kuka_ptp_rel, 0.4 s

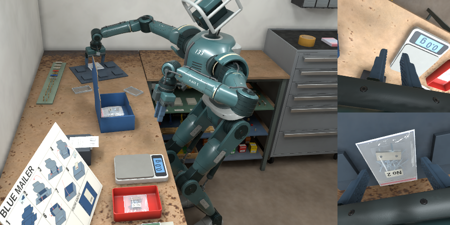R joints 102 69 -121 61 88 -71 74, 465 -642 33, 4 -27 -96, 99 17 -1, 92. L joints 104 71 -88 123 93 -93 52, 403 290 172, 20 0 -98, 1 100 0, 24. Torso joints 315. Base. Camera 885 1449 913, -36 -79 -50, -92 38 6

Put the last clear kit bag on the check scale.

R: PTP_REL {A1 -0.98, A2 -0.21, A3 0.03, A4 -0.33, A5 0.24, A6 0.86, A7 0.07}
